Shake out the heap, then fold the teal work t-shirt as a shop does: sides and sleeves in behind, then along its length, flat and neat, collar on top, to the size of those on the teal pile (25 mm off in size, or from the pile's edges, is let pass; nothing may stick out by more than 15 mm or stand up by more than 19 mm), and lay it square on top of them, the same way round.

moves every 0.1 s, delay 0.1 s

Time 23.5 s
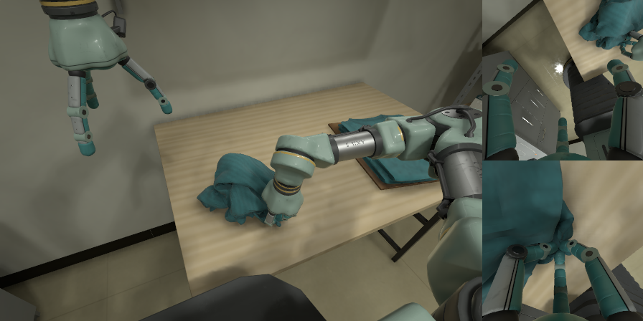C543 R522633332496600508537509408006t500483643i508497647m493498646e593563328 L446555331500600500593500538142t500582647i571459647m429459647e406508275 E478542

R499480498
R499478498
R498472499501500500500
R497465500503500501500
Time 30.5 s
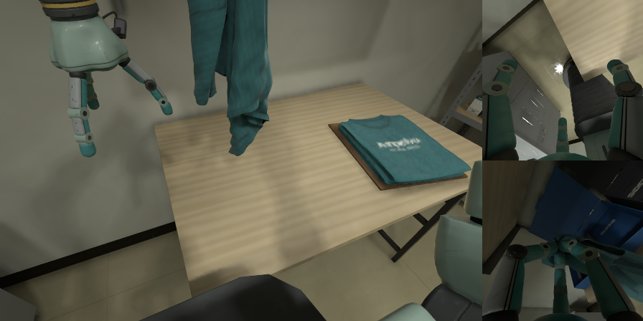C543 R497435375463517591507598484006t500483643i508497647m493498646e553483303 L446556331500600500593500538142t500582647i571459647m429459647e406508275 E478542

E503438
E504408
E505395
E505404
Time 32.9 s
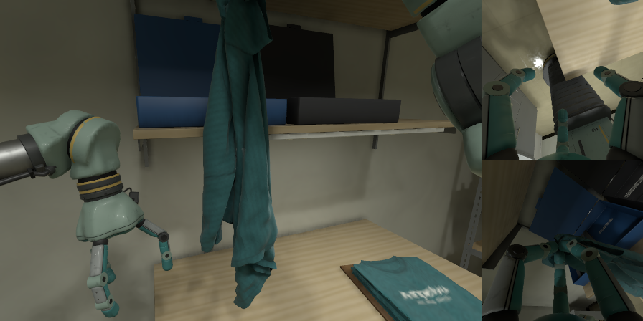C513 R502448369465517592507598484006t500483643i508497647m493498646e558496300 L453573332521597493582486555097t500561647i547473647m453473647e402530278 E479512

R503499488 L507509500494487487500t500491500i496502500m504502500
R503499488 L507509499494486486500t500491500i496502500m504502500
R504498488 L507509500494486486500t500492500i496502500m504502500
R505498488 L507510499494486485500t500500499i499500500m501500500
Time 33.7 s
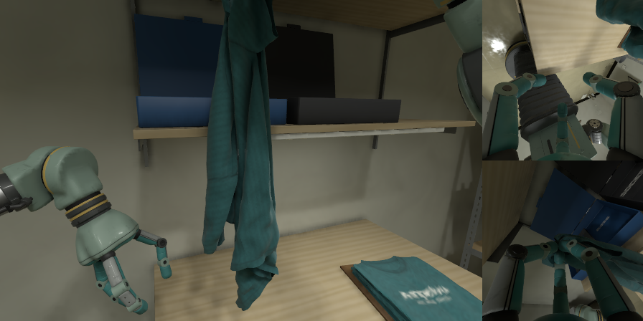C513 R504448363465517592507599484006t500483643i508497647m493498646e563495298 L458579332551586492556474578066t500544646i534480646m466480646e393546279 E479512

R503499489 L508510499494485485500
R504499489 L508510499494484484500
R504498489 L508510499494484484500
R504498490 L508510498493485484500e487540494
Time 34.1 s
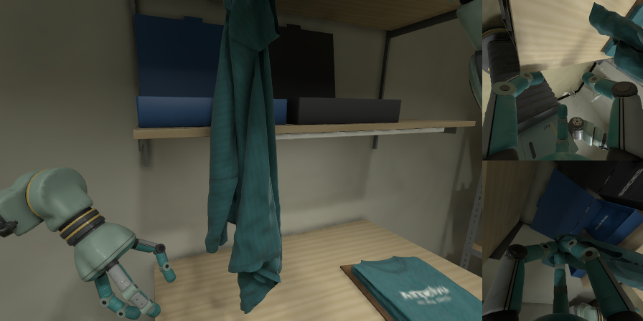C513 R505448360465517592507598484006t500483643i508497647m493498646e565495297 L461583333567575496536472589070t500543647i537479646m463479646e387559277 E479512

R503498490 L508510499493485485500e489540494
R502499491 L509511498493485485500e489541491
L508511499494485485500
L508511499494485485500
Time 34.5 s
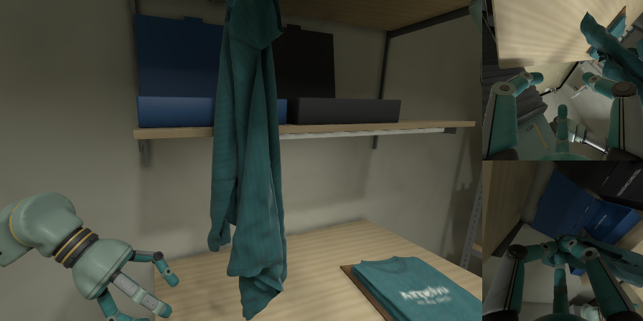C513 R506448358465517592507598484006t500483643i508497647m493498646e567495296 L464586333578563503517475595070t500543647i537479646m463479646e383571275 E479512

L508510499494486485500
L508510498494486485500
R501498498 L508509498494486486500
L508509498494486486500
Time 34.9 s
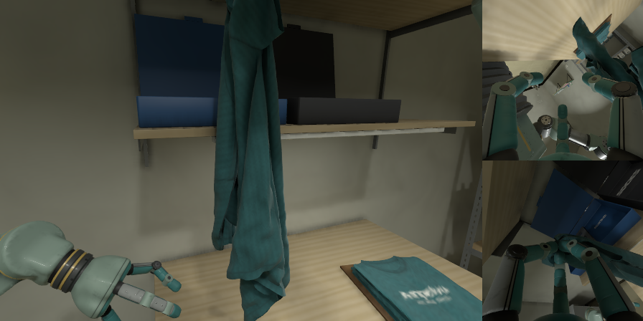C513 R506448357465517592507598484006t500483643i508497647m493498646e567495296 L467589333585552510501479598070t500543647i537479646m463479646e381579272 E479512

L508509499494487487500
L508509499494487487500
L508508499495488488500
L507508498495488488500
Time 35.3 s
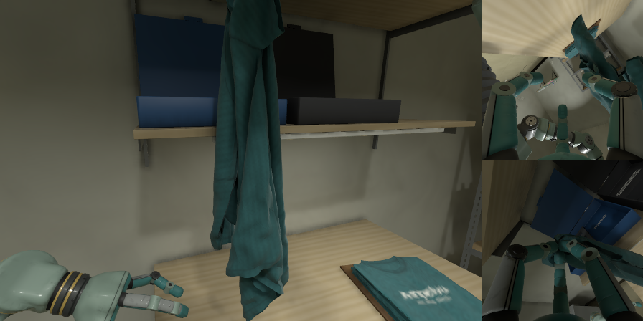C512 R506448357465517592507598484006t500483643i508497647m493498646e567495296 L469592333589540521483488598070t500543647i537479646m463479646e379591267 E479512

L507507498495489488500
L507507498495489489500
L507507498496489489500
L507506499496490490500
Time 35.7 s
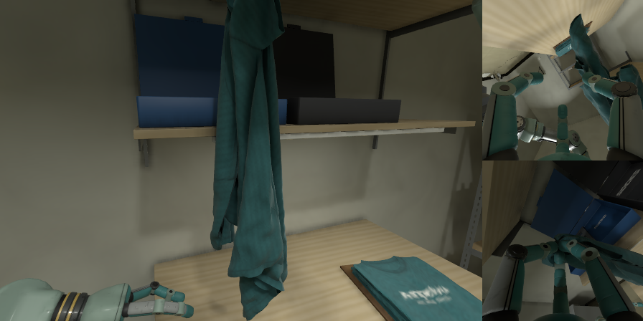C512 R506448357465517592507598484006t500483643i508497647m493498646e567495296 L471594334591531529470496595070t500543647i537479646m463479646e378598263 E479512

hold
hold
L501500499
L501500498500499499500
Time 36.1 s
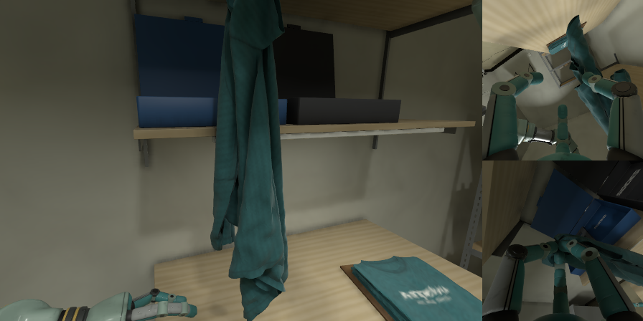C512 R506448357465517592507598484006t500483643i508497647m493498646e567495296 L473595334590526534465500594070t500543647i537479646m463479646e378601261 E479512

hold
hold
hold
hold
hold
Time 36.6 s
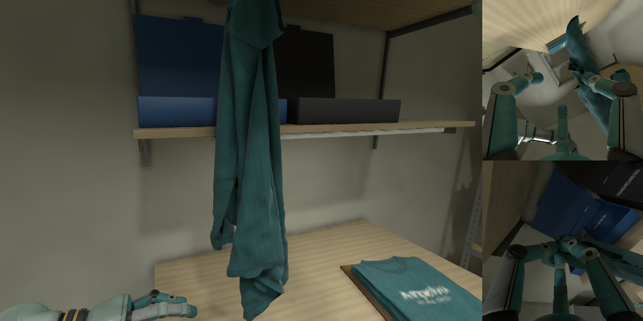C512 R506448357465517592507598484006t500483643i508497647m493498646e567495296 L473596334590525535464500593070t500543647i537479646m463479646e378602261 E479512

hold
R501499498 L501498498
hold
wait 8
Le494485501
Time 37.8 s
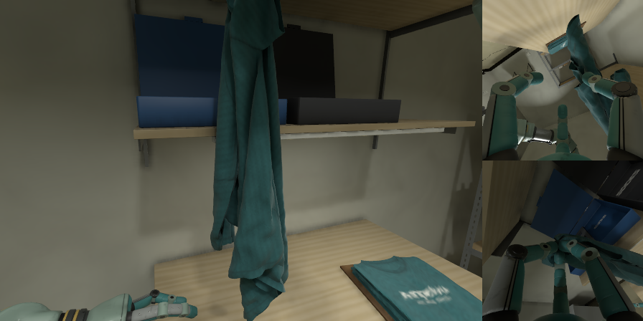C512 R506448357465517592507598484006t500483643i508497647m493498646e567495296 L473595333590525535464500593070t500543647i537479646m463479646e378602261 E479512

Le490473501
Le487461502
Le488459502
Le490461502
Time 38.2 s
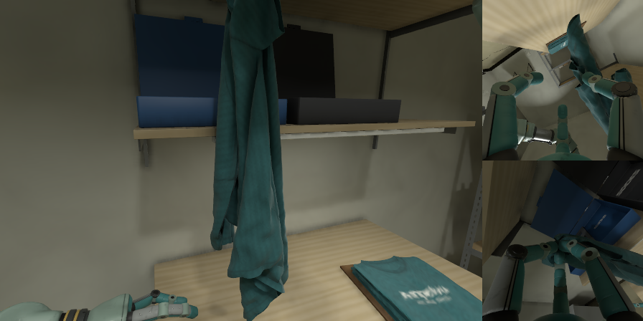C512 R506448357465517592507598484006t500483643i508497647m493498646e567495296 L473595333590525534465500593070t500543647i537479646m463479646e374592261 E479512

Le493462503
Le495465503
Le497468503
Le498469503
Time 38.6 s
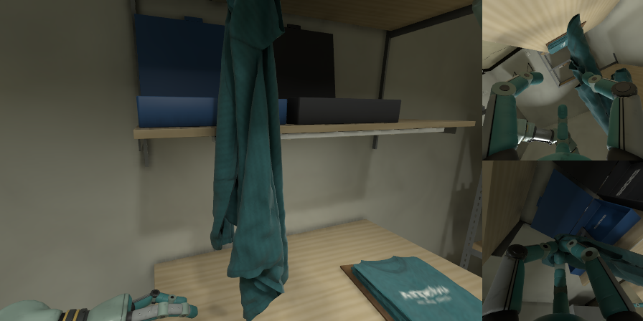C512 R506448357465517592507598484006t500483643i508497647m493498646e567495296 L473595333590525534464500593070t500543647i537479646m463479646e372581261 E479512

R501498498 Le500471504
Re498501502 Le501472504
Le501475504
R501498498499501502500e499500501 Lt500495500i496502500m504502500e502477504
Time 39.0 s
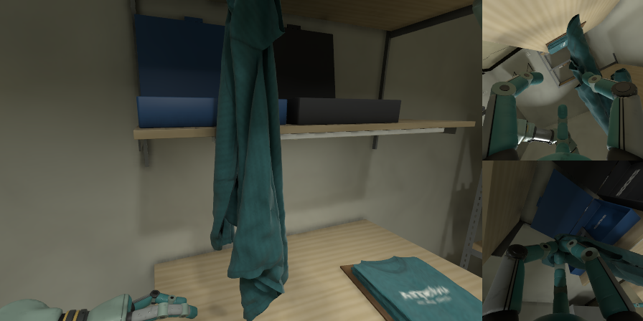C512 R507448357465517592507598484006t500483643i508497647m493498646e567495296 L473596333590525535464500593070t500543647i537479646m463479646e372572262 E479512

R501499498497502508500e496502504 L502497498500498501500t500494499i493504499m507504499
R502500499494504515500 L503496497500496500500t500483496i479512494m521512494
R502501499492505521500 L505495496500494500500t500494499i494503499m506504499
R503500500491505523500 L505495496500493500500t500503501i504497502m496498502
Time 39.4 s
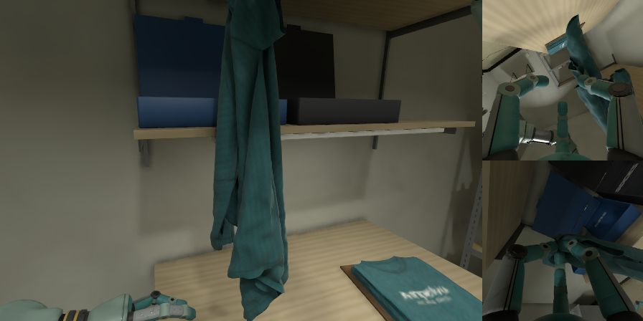C512 R507448358466518592495598479006t500483643i508497647m493498646e567495297 L473595333589525537461500592040t500530644i523487643m477487643e372567262 E479512

R503500499491505524500 L506494496500492500500
R504500499491505524500 L506494495500492500500
R504501499490506525500 L507493496500491500500
R504501500490506525500 L507494495500491500500
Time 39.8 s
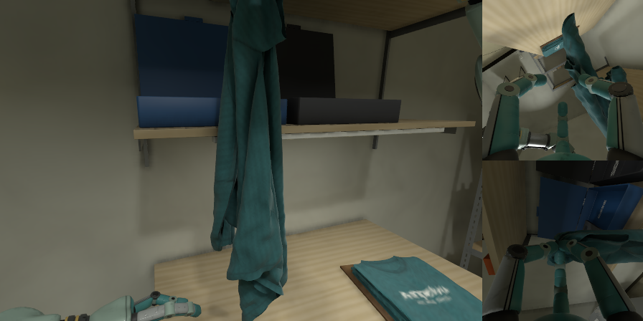C512 R508449358466518592469590471006t500483643i508496647m493498646e567496298 L475594332586525545454500589058t500538646i532481647m468482647e372562262 E479512

R503501500490506524500 L507493495500491500500
R503500500490505524500 L507493495500490500500
R503500499491506524500 L507493495500490500500
R503500499491506524500 L507493495500490500500
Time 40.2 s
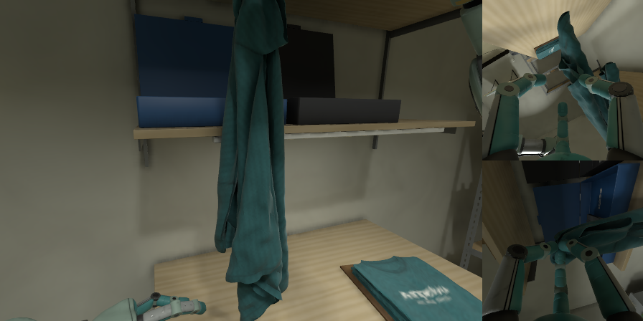C512 R509450358467519592445576464006t500483643i508496647m494499646e566497299 L477592332581525553445500584059t500538646i532481647m468482647e374556263 E479512

R503500499491506524500 L508493495500490500500
R503500499490505524500 L508493495500489500500
R503501499490505524500e500501502 L508493495500489500500
R503501500490505524500 L508493495500489501500
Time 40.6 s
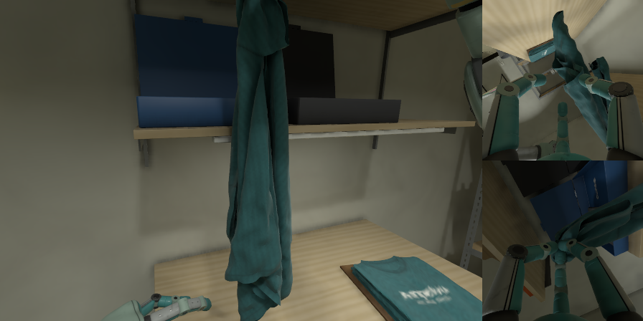C512 R509450359467520592426555461006t500483643i509496647m494499646e566497300 L479590331574525562436500577059t500538646i532481647m468482647e376551265 E479512

R504500500491506525500 L508493495500489500500
R503500499491506525500 L508493495500489501500
R503501499490506524500 L508493495500489500500
R503501499490505524500e501500500 L508493495500489500500e517485512
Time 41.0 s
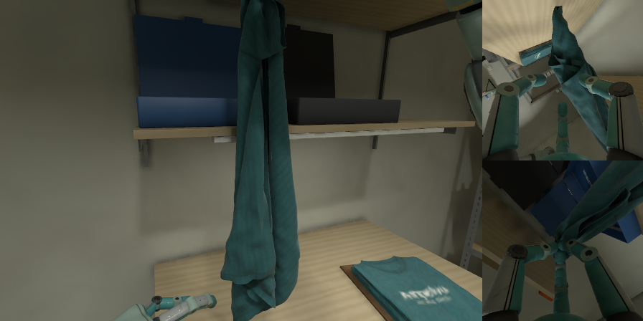C512 R510451359467521592414534462005t500483643i509495647m494499646e566498300 L481589330568526569429500570059t500538646i532481647m468482647e379547267 E479512

R503500499490505524500 L508493494500490500500
R503500499491505524500m538482461 L507493495500490500500
R504500499491506524500 L508493495500490500500
R503501500490506524500 L507493495500490500500
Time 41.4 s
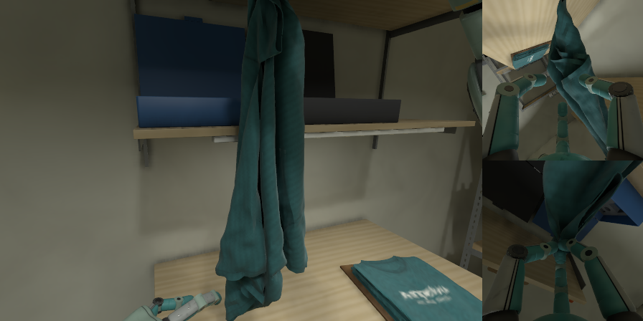C512 R511451359467522592406503465005t500483643i509495647m495499646e567498300 L483587329559526577421500561059t500538646i532481647m468482647e386542272 E479512

R502501500490506524500e501501502 L507493495500490500500
R502500499490505524500 L507494495500490500500
R503500499491505524500 L507494495500491500500
R503500498491505524500 L507494495501491500500
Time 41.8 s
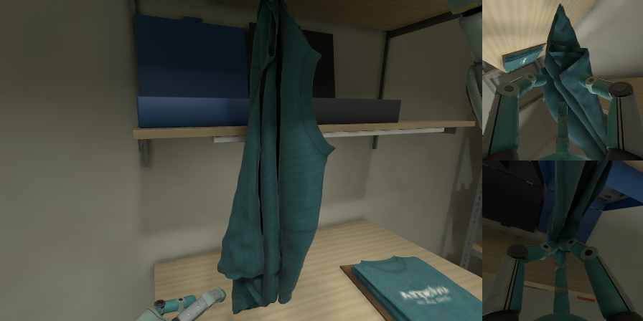C512 R512452360467523591407476472005t500483643i509495647m495499646e568498301 L485585328551526582415501552059t500538646i532481647m468482647e392540276 E479512

R503501499490506524500 L506494496501492500500
R502500499490506524500e500502502 L505494496500492500500
R502500499490506524500 L505494496500492500500
R502500499491505523500 L505495495500493500500
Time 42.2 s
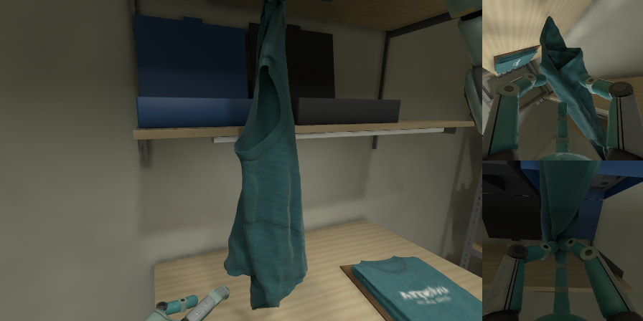C512 R513453360466524591414453480005t500483643i509494646m495499646e568499301 L486584328544526586411500546059t500538646i532481647m468482647e396539279 E479512

R502499498494504517500
hold
hold
hold
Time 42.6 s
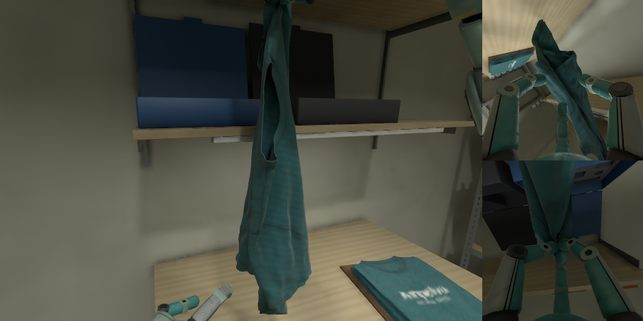C512 R514453360466524591423437487005t500483643i510494646m496499646e568499302 L487583327540526588409500541059t500538646i532481647m468482647e401538282 E479512

hold
hold
hold
hold
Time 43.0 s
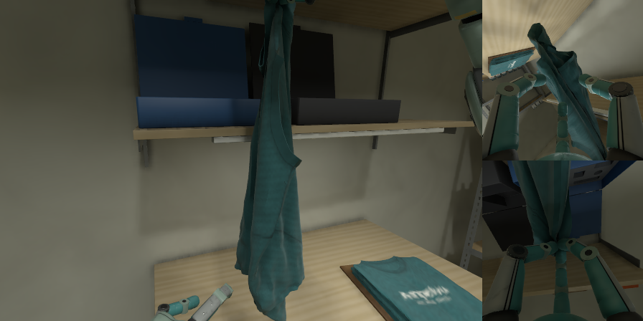C512 R513453360466524591423437487005t500483643i510494646m496499646e568499302 L487583327540526588409500541059t500538646i532481647m468482647e401538282 E479512

Re500500499
hold
hold
R499498497
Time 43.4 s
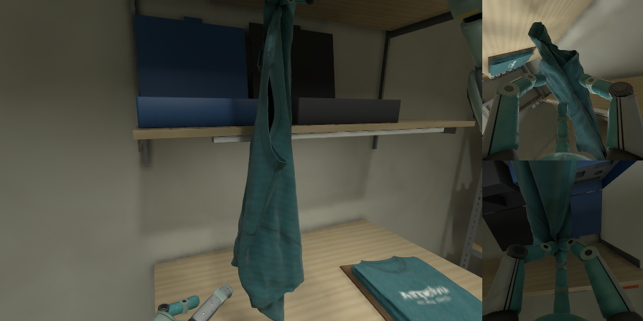C512 R513453360466524591423437488005t500483643i510494646m496499646e569499302 L487583327540526588409500541059t500538646i532481647m468482647e401538282 E479512

hold
hold
hold
hold
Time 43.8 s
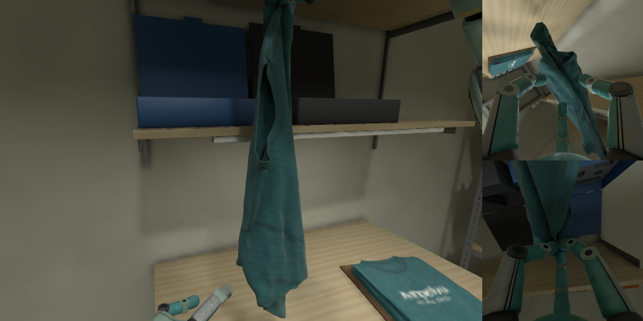C512 R513453360466524591423437487005t500483643i510494646m496499646e569499301 L487583327540526588409500541059t500538646i532481647m468482647e401538282 E479512

hold
hold
hold
hold
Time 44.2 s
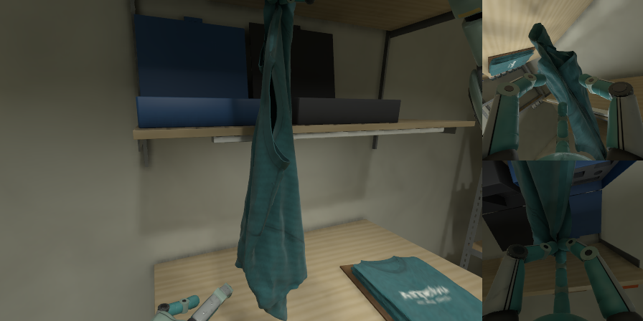C512 R513453360466524591423437487005t500483643i510494646m496499646e569499301 L487583327540526588409500541059t500538646i532481647m468482647e401538282 E479512

hold
hold
hold
hold
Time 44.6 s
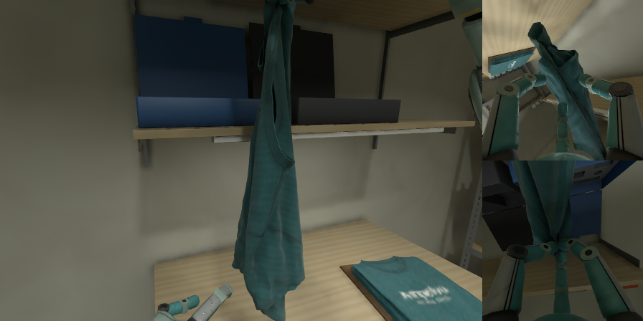C512 R513453360466524591423437487005t500483643i510494646m496499646e569499301 L487583327540526588409500541059t500538646i532481647m468482647e401538282 E479512

hold
hold
hold
hold
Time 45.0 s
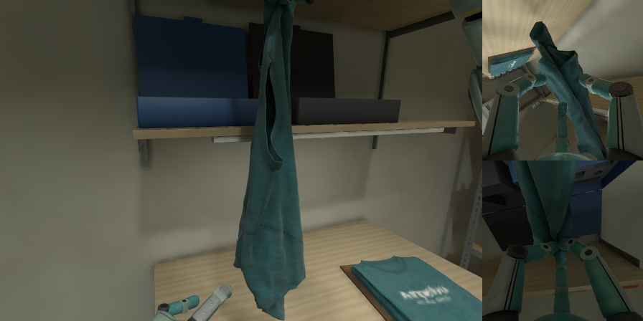C512 R513453360466524591423437487005t500483643i510494646m496499646e569499301 L487583327540526588409500541059t500538646i532481647m468482647e401538282 E479512

hold
hold
hold
hold
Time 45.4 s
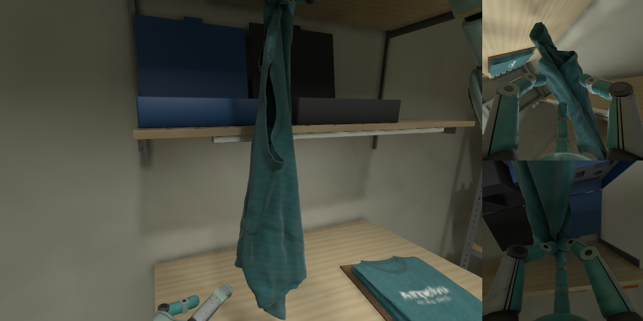C512 R513453360466524591423437487005t500483643i510494646m496499646e569499301 L487583327540526588409500541059t500538646i532481647m468482647e401538282 E479512

hold
hold
hold
hold
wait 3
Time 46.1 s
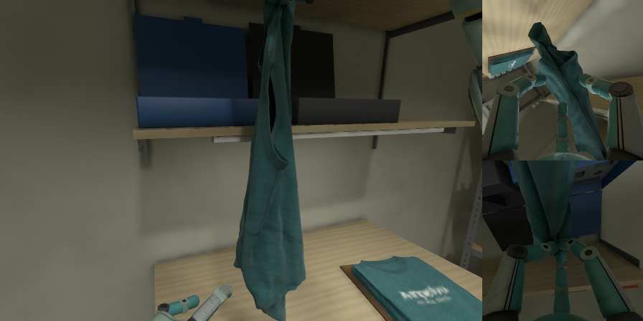C512 R513453360466524591423437487005t500483643i510494647m496499646e569499301 L487583327540526588409500541059t500538646i532481647m468482647e401538282 E479512

hold
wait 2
L506485495500495500500t500503500i503499500m497498500
L513472492499490501500e535465502
L520462491498487501500e551447498
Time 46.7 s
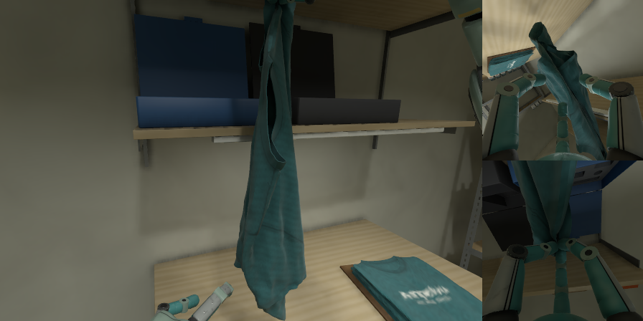C513 R513453360466524591423438487005t500483643i510494647m496499646e569499301 L488580326537526589408500538063t500540646i534480647m466480647e405534282 E479512

L523460492498485501500e556443494
L523462495498484501500e555446489
L522464498498484501500e553452486
L521466502498484500500
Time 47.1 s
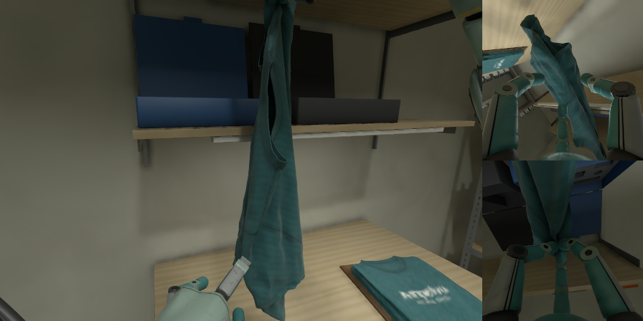C512 R513453360466524591423437487005t500483643i510494647m496499646e568499301 L494570325524528593403500525065t500541646i535480647m465480647e417521281 E479512

L521469504498485500500
L521472507498488500500
L521475512499492500500
L519477520
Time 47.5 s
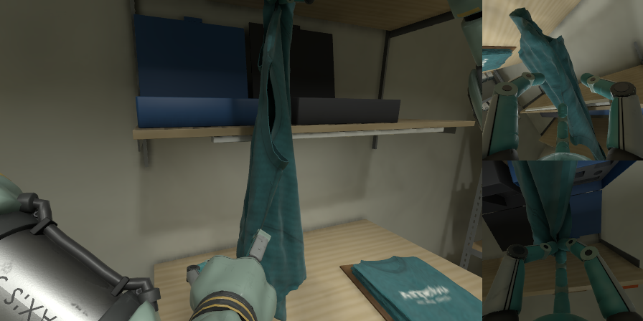C512 R513453360466524591423437487005t500483643i510494647m496499646e568499301 L501560328509531595400500509065t500541646i535480647m465480647e435507275 E479512

L516481527500498500500
L511487527
L506494523
L503499520
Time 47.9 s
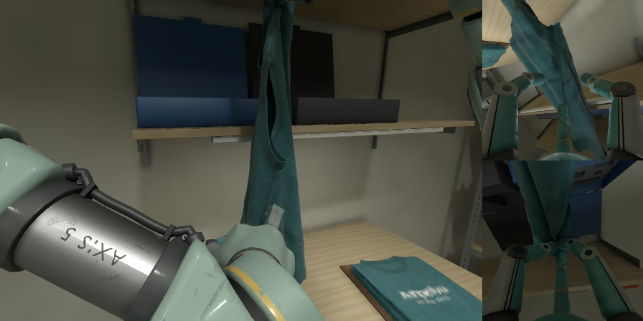C512 R513453360466524591423437488005t500483643i510494647m496499646e568499301 L505556336507531595400500507065t500541646i535480647m465480647e437509277 E479512

L501502519
L501503521
L501503521
L501503520
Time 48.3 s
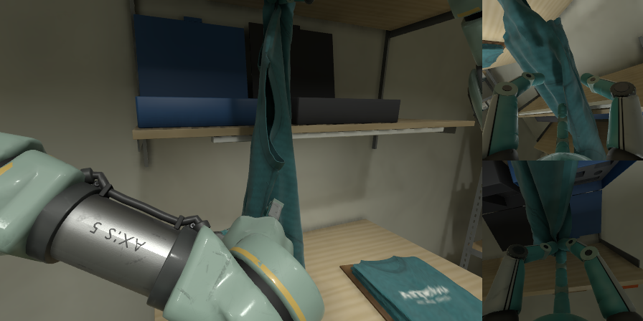C512 R513453360466524591423437487005t500483643i510494647m496499646e568499301 L506557342507531595400500507065t500541646i535480647m465480647e437512279 E479512

L500502516
L500501510
L499500505
hold
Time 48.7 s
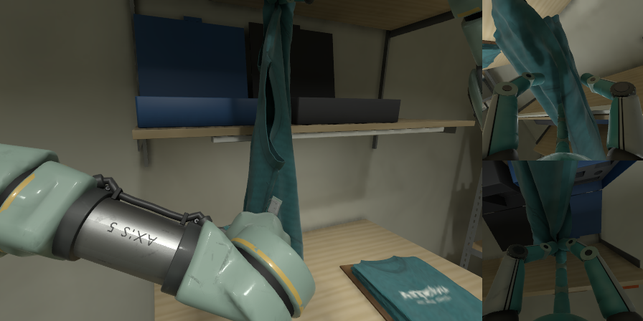C513 R513453360466524591423437488005t500483643i510494647m496499646e568499301 L506558347507531595400500507065t500541646i535480647m465480647e436516282 E479512

hold
hold
hold
hold
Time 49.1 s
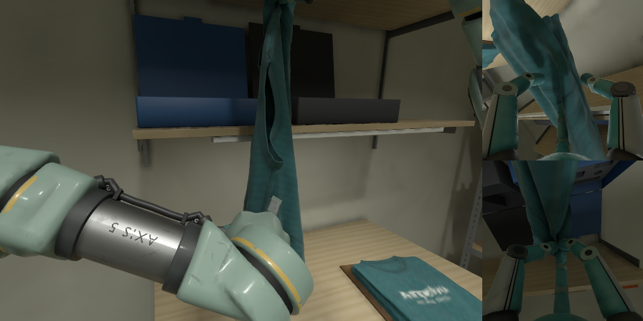C512 R513453360466524591423437487005t500483643i510494647m496499646e568499301 L506558347507531595400500507065t500541646i535480647m465480647e436516282 E479512

hold
L499498497
hold
hold
L499498498
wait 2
Lt500495500i495503500m505503500
L499499499
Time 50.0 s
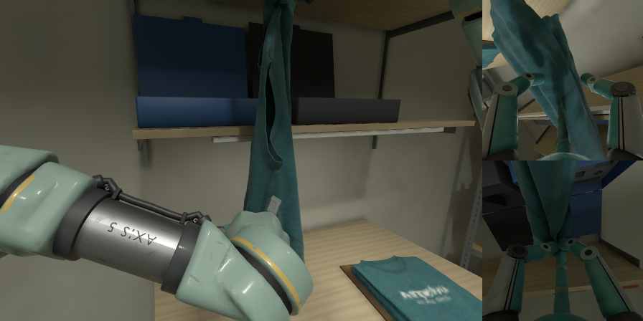C513 R513453360466524591423437487005t500483643i510494647m496499646e568499301 L506558347507531595400500507063t500540646i534480647m466480647e436516282 E479512

Lt500495500i495503500m505503500
Lt500495500i495503500m505503500
Lt500495500i495503500m505503500
Lt500495500i495503500m505503500
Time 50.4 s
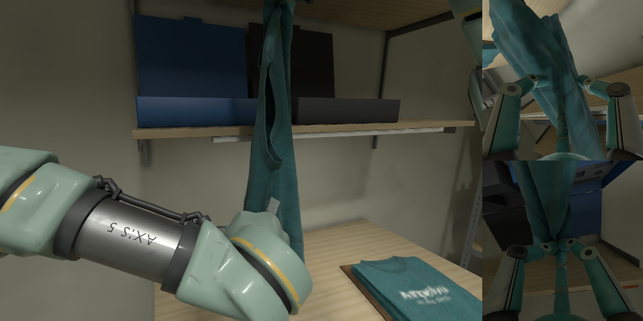C512 R513453360466524591423437487005t500483643i510494647m496499646e568499301 L506558347507531595400500507048t500532646i528484647m472484647e436516282 E479512

Lt500495500i495503500m505503500
Lt500496500i495503500m505503500
Lt500496500i495503500m505503500
Lt500496500i495503500m505503500
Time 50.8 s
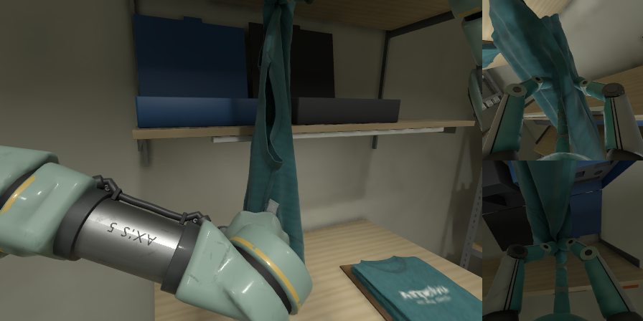C512 R513453360466524591423437487005t500483643i510494647m496499646e568499301 L506558347507531595400500507037t500527646i523487647m477487647e436516282 E479512

Lt500496501i495503500m505503500
Lt500496500i495503499m505503499
Lt500495500i495503500m505503500
Lt500494500i495503500m505503500
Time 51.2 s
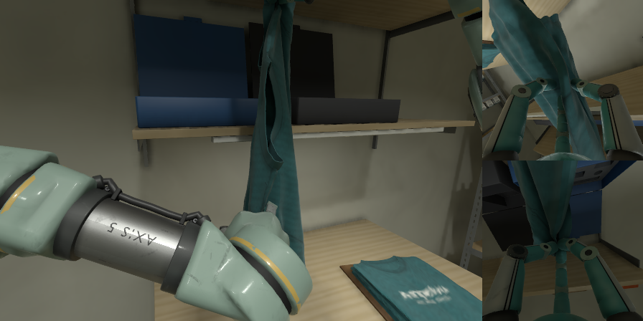C512 R513453360466524591423437487005t500483643i510494646m496499646e568499301 L506558347507531595400500507025t500523647i517490647m483490647e436516282 E479512

Lt500495500i496502500m504502500
Lt500495500i495503500m505503500
Lt500495500i495503500m505503500
Lt500495500i495503500m505503500
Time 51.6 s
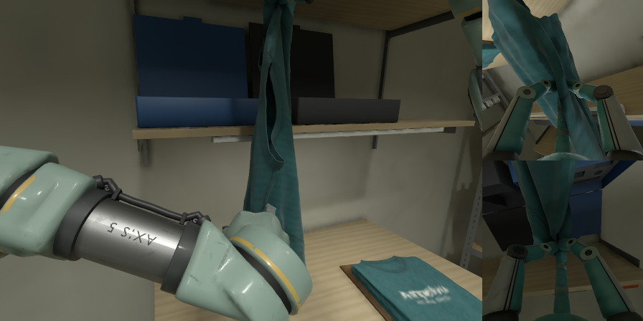C512 R513453360466524591423437487005t500483643i510494646m496499646e568499301 L506558347507531595400500507010t500515647i511494647m489494647e436516282 E479512

Lt500495500i495503500m505503500
Lt500495500i495503500m505503500
Lt500494499i495503499m505503499
Lt500493499i494504499m506504499
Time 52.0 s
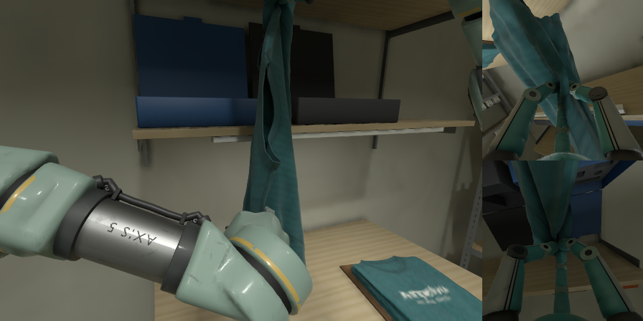C512 R513453360466524591423437487005t500483643i510494646m496499646e568499301 L506558347507531595400500507002t500511648i506496648m494495648e436516282 E479512

Lt500497498
Lt500484491i481512487m518512487
Lt500471482i467520471m532519471
Lt500463473i460523456m539523457
hold
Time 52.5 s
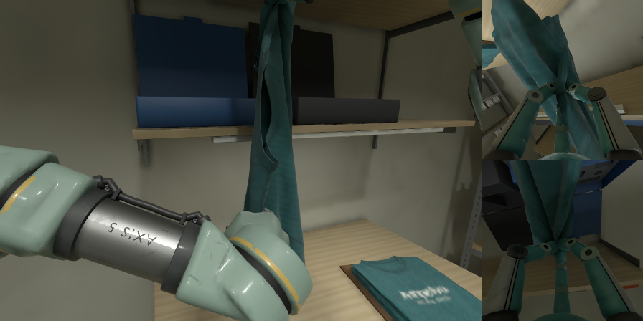C512 R513453360466524591423437487005t500483643i510494646m496499646e568499301 L506558347507531595400500507000t500511648i505496648m496496648e436516282 E479512

hold
L499498499
hold
L499499500
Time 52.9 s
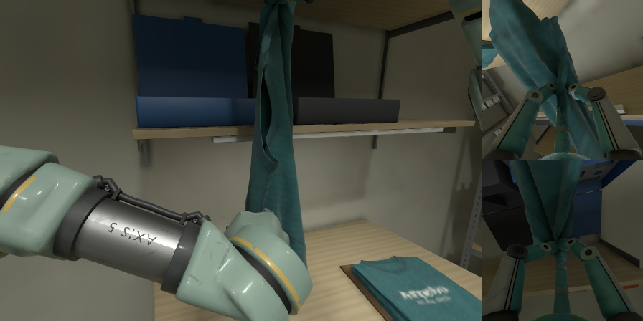C512 R513453360466524591423437487005t500483643i510494646m496499646e568499301 L506558347507531595400500507000t500511648i505496648m496496648e436516282 E479512

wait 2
L500499499
L500499499
L500499500
hold
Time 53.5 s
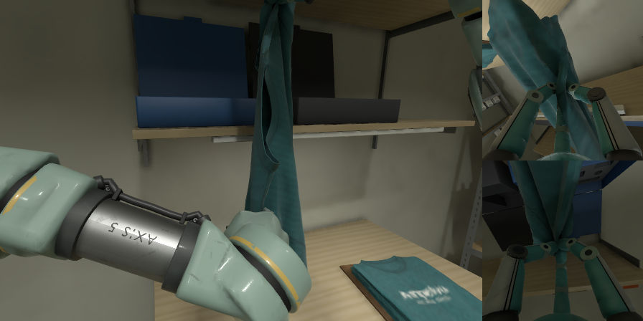C512 R513453360466524591423437487005t500483643i510494646m496499646e568499301 L506558348507531595400500507000t500511648i505496648m496496648e436517283 E479512

hold
L499499499
L499499499
hold
L499499499
hold
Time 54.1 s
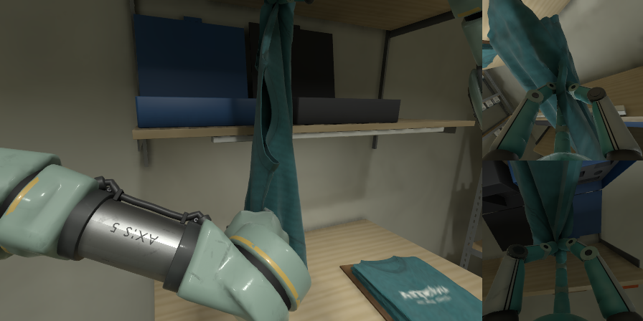C513 R513453360466524591423437487005t500483643i510494646m496499646e568499301 L506558349507531595400500507000t500511648i505496648m496496648e436517283 E479512

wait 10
R502498499499500500500 L491494495499501503500
R505497500498500501500 L483490493499501506500
R508496501 L475485490499502509500
R509496501497500502500 L472483488499502510500
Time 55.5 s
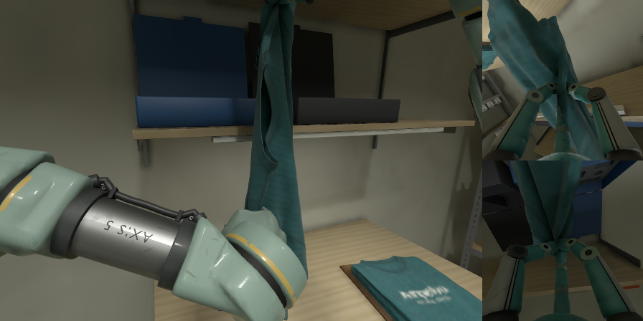C513 R514453360465525590423437488005t500483643i510494646m496499646e568499301 L503557348507532595400497508000t500511648i505496648m496496648e432515281 E479512

R511497502497500502500 L470481487498503511500
R511498502497500503500 L469480487498503511500
R512498503497500503500 L468478488498503512500
R511499502496500503500 L467476488498503512500
